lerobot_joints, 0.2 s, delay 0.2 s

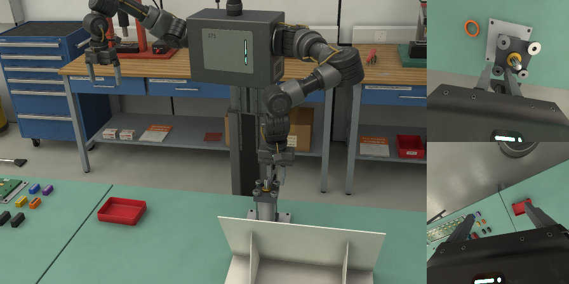R joints 145 43 -132 114 -75 34 151, 453 -358 428, 0 0 -100, 0 100 0, 110. L joints 96 43 -112 102 -72 1 156, 512 329 172, 0 0 -100, 15 -99 0, 29. Torso joints 803. Camera 1760 750 1018, -79 -41 -47, -43 90 -6
{"right_j1.pos": 144.9, "right_j2.pos": 43.4, "right_j3.pos": -132.1, "right_j4.pos": 114.0, "right_j5.pos": -75.1, "right_j6.pos": 33.7, "right_j7.pos": 150.6, "right_grip.pos": 100, "left_j1.pos": 96.2, "left_j2.pos": 43.1, "left_j3.pos": -111.6, "left_j4.pos": 101.6, "left_j5.pos": -72.1, "left_j6.pos": 0.8, "left_j7.pos": 156.5, "left_grip.pos": 26, "t1.pos": 802.7}

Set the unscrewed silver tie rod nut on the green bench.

{"right_j1.pos": 145.1, "right_j2.pos": 43.3, "right_j3.pos": -132.1, "right_j4.pos": 113.8, "right_j5.pos": -75.3, "right_j6.pos": 34.0, "right_j7.pos": 150.4, "right_grip.pos": 100, "left_j1.pos": 99.0, "left_j2.pos": 42.4, "left_j3.pos": -116.1, "left_j4.pos": 102.1, "left_j5.pos": -69.0, "left_j6.pos": 2.3, "left_j7.pos": 116.9, "left_grip.pos": 26, "t1.pos": 800.3}
